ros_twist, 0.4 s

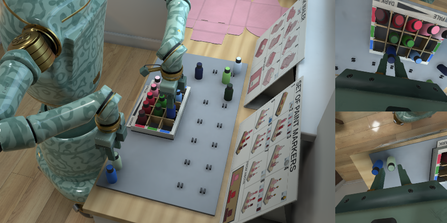R 375 -341 96, 0 0 -100, 0 100 0, 36. L 489 -111 109, 0 -1 -100, 0 100 -1, 20. Base. Camera 718 -927 983, -19 65 -74, 96 28 -1

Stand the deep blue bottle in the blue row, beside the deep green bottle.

right_twist: {linear: {x: -0.002, y: 0.000, z: -0.041}, angular: {x: 0.00, y: 0.00, z: 0.00}}
right_gripper: {position: 0.036}
left_twist: {linear: {x: 0.000, y: 0.000, z: -0.061}, angular: {x: 0.00, y: 0.00, z: 0.00}}
left_gripper: {position: 0.016}
cmd_vel: {linear: {x: 0.000, y: 0.000}, angular: {z: 0.000}}
